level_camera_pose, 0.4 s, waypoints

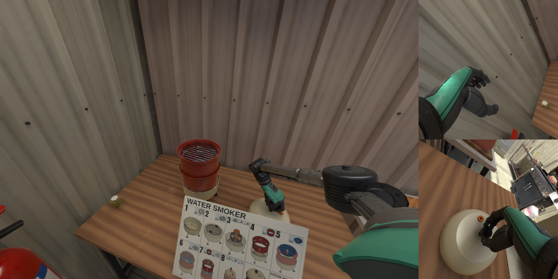R 313 598 452, -1 100 -1, 74 0 -67, 22, tips 14 29 124, 24 66 125, 6 67 124, -10 41 57, -22 41 52. L -503 79 287, -21 92 31, 49 38 -79, 58, tips 15 -10 124, 21 -83 125, 4 -83 126, -13 -84 122, -27 -86 109. Base. Head -23 26. Camera 691, 1 47 88, 100 -1 0
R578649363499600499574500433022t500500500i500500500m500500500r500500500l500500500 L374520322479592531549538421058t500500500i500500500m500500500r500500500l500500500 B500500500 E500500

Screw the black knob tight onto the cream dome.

R578649363498600498547499412025t500499500i500501500m500501500r500500501l500500501 Ll500501500
